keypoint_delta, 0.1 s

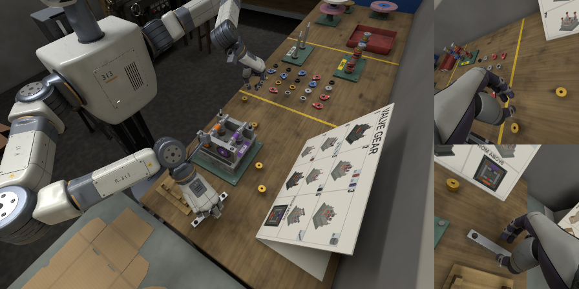R -61 609 226, 0 100 0, 70 1 -72, 28, tips 15 25 124, 24 68 125, 6 68 125, -10 40 66, -21 39 60. L 109 520 662, 0 100 0, -100 0 -1, 12, tips 15 -33 125, 24 -60 126, 7 -60 125, -10 -41 66, -21 -39 60. Camera 657, -5 80 60, 100 6 0

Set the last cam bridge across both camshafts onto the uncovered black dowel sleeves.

R500513500496499502503499496t500500500i500500500m500500500r500500499l500500500 L500500500496500500505500500t500500500i500500500m500500500r500500500l500500500
